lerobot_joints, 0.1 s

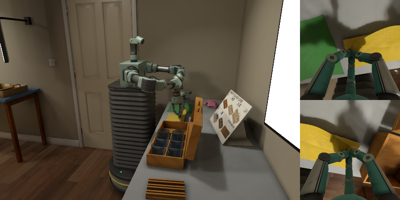R joints 89 56 -99 118 -131 93 -38, 462 -274 96, 15 0 -99, -26 -96 -4, 2, tips 0 -12 143, 7 0 146, -7 0 146. L joints 87 5 -95 97 -135 103 -15, 467 -60 96, 15 0 -99, 25 -97 4, 2, tips 0 13 143, 7 1 146, -7 1 145. Torso joints 378. Base. Camera 572 -1774 670, -21 93 -29, 98 22 -1
{"right_j1.pos": 89.5, "right_j2.pos": 55.8, "right_j3.pos": -99.2, "right_j4.pos": 118.1, "right_j5.pos": -130.6, "right_j6.pos": 93.2, "right_j7.pos": -38.4, "right_grip.pos": 1, "right_thumb_x.pos": 0.0, "right_thumb_y.pos": -12.2, "right_thumb_z.pos": 142.9, "right_index_x.pos": 6.9, "right_index_y.pos": -0.3, "right_index_z.pos": 145.6, "right_middle_x.pos": -7.3, "right_middle_y.pos": 0.4, "right_middle_z.pos": 145.9, "left_j1.pos": 86.8, "left_j2.pos": 5.1, "left_j3.pos": -95.2, "left_j4.pos": 96.6, "left_j5.pos": -134.5, "left_j6.pos": 102.7, "left_j7.pos": -14.8, "left_grip.pos": 1, "left_thumb_x.pos": 0.0, "left_thumb_y.pos": 12.8, "left_thumb_z.pos": 143.1, "left_index_x.pos": 7.0, "left_index_y.pos": 0.7, "left_index_z.pos": 145.5, "left_middle_x.pos": -7.0, "left_middle_y.pos": 1.0, "left_middle_z.pos": 145.3, "t1.pos": 377.5, "forward.pos": 0.0, "left.pos": 0.0, "turn_left.pos": 0.0}

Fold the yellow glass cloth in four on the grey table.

{"right_j1.pos": 87.8, "right_j2.pos": 58.6, "right_j3.pos": -99.7, "right_j4.pos": 125.5, "right_j5.pos": -135.9, "right_j6.pos": 92.5, "right_j7.pos": -32.6, "right_grip.pos": 21, "right_thumb_x.pos": 0.0, "right_thumb_y.pos": 6.9, "right_thumb_z.pos": 131.2, "right_index_x.pos": -26.5, "right_index_y.pos": -15.3, "right_index_z.pos": 115.4, "right_middle_x.pos": 26.6, "right_middle_y.pos": -15.4, "right_middle_z.pos": 115.5, "left_j1.pos": 86.2, "left_j2.pos": 5.1, "left_j3.pos": -97.0, "left_j4.pos": 103.5, "left_j5.pos": -138.8, "left_j6.pos": 103.7, "left_j7.pos": -7.8, "left_grip.pos": 20, "left_thumb_x.pos": 0.0, "left_thumb_y.pos": -6.7, "left_thumb_z.pos": 130.7, "left_index_x.pos": -26.5, "left_index_y.pos": 15.2, "left_index_z.pos": 115.4, "left_middle_x.pos": 26.6, "left_middle_y.pos": 15.1, "left_middle_z.pos": 115.4, "t1.pos": 377.5, "forward.pos": 0.0, "left.pos": 0.1, "turn_left.pos": 0.0}
